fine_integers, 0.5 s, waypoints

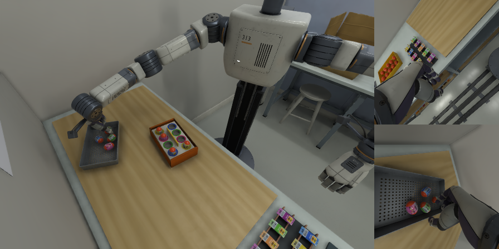R 618 -452 91, -36 20 -91, 2 -97 -22, 26, tips 15 19 124, 15 76 126, 6 43 74, -10 40 66, -21 39 59. L 392 399 138, -27 16 -95, -82 48 31, 18, tips 15 -30 124, 21 -63 126, 4 -63 125, -13 -64 122, -28 -66 109. Base. Camera 897 130 688, -61 -35 -71, -52 86 2
61788,-45249,9114,-28731,-904,5315,2572,1514,1881,12406,1484,7569,12574,632,4339,7396,-963,4004,6588,-2144,3944,5906,39162,39928,13831,14729,-25626,-4138,1799,1489,-3025,12408,2084,-6348,12555,403,-6298,12505,-1274,-6425,12183,-2769,-6568,10943,0,0,0

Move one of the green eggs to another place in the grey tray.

61890,-45292,8794,-29145,428,5024,2565,1524,1883,12407,1477,7639,12580,629,4343,7379,-967,3999,6536,-2122,3940,5840,39157,39914,13843,14728,-25627,-4134,1810,1487,-3034,12407,2085,-6336,12552,404,-6246,12464,-1282,-6392,12148,-2766,-6574,10941,7,14,-1
